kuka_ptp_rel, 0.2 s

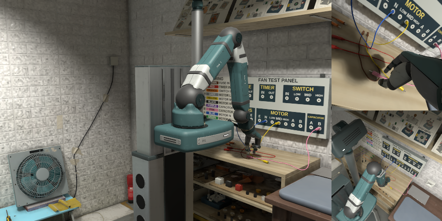R joints -88 38 132 -28 15, 55 457 41, -15 4 -99, 24 97 0, 13, tips 15 27 124, 15 66 125, 7 44 74. Torso joints 660. Base. Camera 855 -847 457, -74 66 -14, 67 74 -1

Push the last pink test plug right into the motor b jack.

PTP_REL {A1 0.00, A2 -0.03, A3 0.05, A4 -0.03, A5 0.00}
GRIP(12.5)
